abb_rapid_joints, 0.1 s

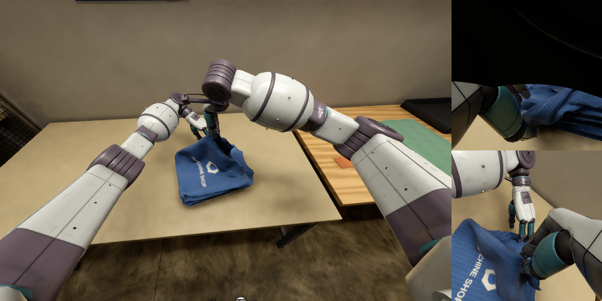R joints 88 31 -67 113 53 -98 64, 648 3 255, -20 -3 -98, 97 12 -21, 0, tips 21 44 154, 30 63 155, 4 64 155. L joints 79 13 -47 42 101 -102 -100, 776 44 90, -19 -29 -94, 52 78 -34, 52, tips 21 -22 153, 30 -94 155, 6 -94 154. Torso joints 504. Base. Head -5 48. Camera 178 -7 672, 67 -6 -74, -9 -100 0
T_ROB_R: MoveAbsJ [88.0,31.0,-66.5,113.5,53.4,-97.9,64.3], vmax, fine, tool0;
T_ROB_R: g_MoveTo 0.0;
T_ROB_R: Set_thumb [21.2,44.0,154.5];
T_ROB_R: Set_index [30.1,63.5,155.2];
T_ROB_R: Set_middle [3.7,63.6,155.0];
T_ROB_L: MoveAbsJ [79.5,13.4,-47.4,41.9,101.5,-102.4,-100.3], vmax, fine, tool0;
T_ROB_L: g_MoveTo 52.0;
T_ROB_L: Set_thumb [21.2,-21.9,153.3];
T_ROB_L: Set_index [29.5,-94.0,154.7];
T_ROB_L: Set_middle [5.9,-94.5,154.4];
Set_torso [504.4];
Set_base [0.0,0.0,0.0];
Set_head [-5.0,48.0];

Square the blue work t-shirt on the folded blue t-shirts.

T_ROB_R: Set_thumb [25.6,82.2,137.9];
T_ROB_R: Set_index [27.7,38.2,143.7];
T_ROB_R: Set_middle [6.3,51.7,148.5];
T_ROB_L: MoveAbsJ [79.3,13.2,-47.5,41.6,101.2,-102.2,-100.7], vmax, fine, tool0;
T_ROB_L: g_MoveTo 52.1;
T_ROB_L: Set_thumb [20.5,-21.8,153.3];
T_ROB_L: Set_index [29.5,-94.1,154.7];
T_ROB_L: Set_middle [5.9,-93.8,154.4];
Set_base [0.1,0.0,0.0];
